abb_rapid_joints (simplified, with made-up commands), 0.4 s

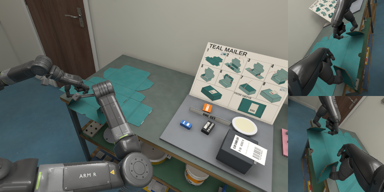R joints 67 40 -57 109 63 -67 12, 516 -83 854, 6 6 -100, 68 73 8, 24, tips 19 21 106, 16 75 108, 6 44 74, -10 41 66, -21 39 59. L joints 63 37 -54 111 57 -71 16, 510 70 854, 6 -6 -100, -71 70 -9, 24, tips 20 -20 106, 16 -74 107, 6 -44 74, -10 -40 66, -21 -39 60. Torso joints 206. Base. Camera 90 -559 1441, 66 38 -65, 52 -86 3
T_ROB_R: MoveAbsJ [66.5,40.0,-56.9,108.7,62.5,-66.8,12.0], v10, fine, tool0;
T_ROB_R: g_MoveTo 23.5;
T_ROB_R: Set_thumb [18.7,20.7,106.0];
T_ROB_R: Set_index [16.3,74.5,107.8];
T_ROB_R: Set_middle [6.1,43.8,73.8];
T_ROB_R: Set_ring [-10.0,40.6,66.3];
T_ROB_R: Set_little [-21.1,38.7,59.3];
T_ROB_L: MoveAbsJ [63.4,36.8,-53.6,110.6,57.0,-70.8,16.1], v10, fine, tool0;
T_ROB_L: g_MoveTo 24.2;
T_ROB_L: Set_thumb [20.3,-19.8,105.8];
T_ROB_L: Set_index [16.4,-74.1,107.2];
T_ROB_L: Set_middle [6.2,-44.0,73.9];
T_ROB_L: Set_ring [-10.1,-39.7,65.9];
T_ROB_L: Set_little [-21.1,-39.1,59.7];
Set_torso [205.7];
Set_base [0.0,0.0,0.0];

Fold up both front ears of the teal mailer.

T_ROB_R: MoveAbsJ [61.1,38.9,-59.7,110.8,48.3,-62.6,24.3], v150, fine, tool0;
T_ROB_R: g_MoveTo 25.7;
T_ROB_R: Set_thumb [17.0,18.3,106.7];
T_ROB_R: Set_index [15.9,75.2,107.7];
T_ROB_R: Set_middle [6.1,43.8,73.7];
T_ROB_R: Set_ring [-10.2,40.1,65.7];
T_ROB_R: Set_little [-20.8,38.7,59.3];
T_ROB_L: MoveAbsJ [58.2,35.3,-56.6,112.2,43.1,-67.7,27.1], v150, fine, tool0;
T_ROB_L: g_MoveTo 26.5;
T_ROB_L: Set_thumb [17.7,-17.4,106.8];
T_ROB_L: Set_index [16.3,-74.1,107.2];
T_ROB_L: Set_middle [6.1,-44.0,73.8];
T_ROB_L: Set_ring [-10.2,-39.8,65.6];
T_ROB_L: Set_little [-21.6,-39.1,60.1];
